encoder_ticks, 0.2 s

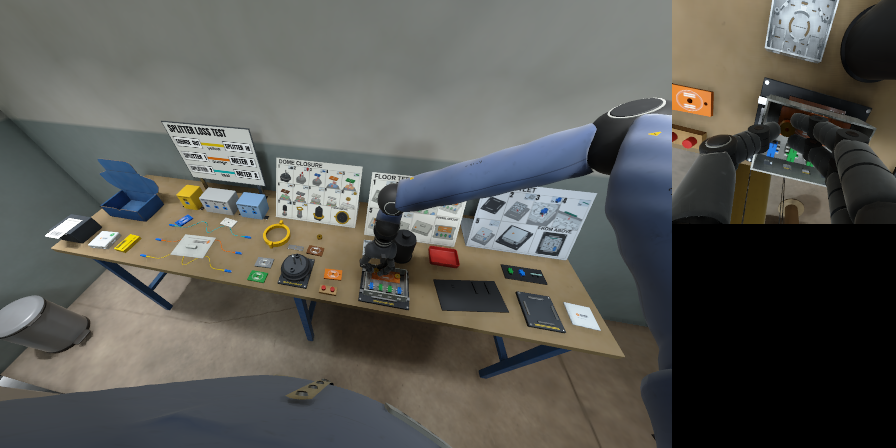R joints 95 13 -125 108 -56 -5 -107, 624 23 74, -1 1 -100, 33 -94 -1, 10, tips 0 -16 176, 15 18 178, -15 16 178. Torso joints 886. Base. Camera 133 21 850, 64 22 -74, 32 -95 0
3132,2199,630,3281,1409,1991,826,10,0,-16,176,15,18,178,-15,16,178,886,0,0,2048

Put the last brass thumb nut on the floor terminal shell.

3130,2198,630,3281,1410,1988,826,0,0,-13,175,15,15,177,-15,14,177,886,0,0,2048
